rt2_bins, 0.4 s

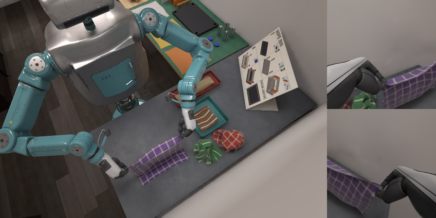R 526 -160 987, 11 31 -94, 99 1 12, 0, tips 16 42 123, 17 52 124, 7 45 63. L 524 122 991, 11 -53 -84, -99 -2 -12, 0, tips 10 -43 122, 17 -49 123, 6 -45 63. Base. Camera 719 -42 1781, -40 19 -90, 52 86 -5

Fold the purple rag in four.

0 102 128 112 128 135 128 255 128 128 128 128 128 128 128 128 128 101 128 112 128 134 127 255 128 128 128 128 128 128 128 128 128 128 128 128
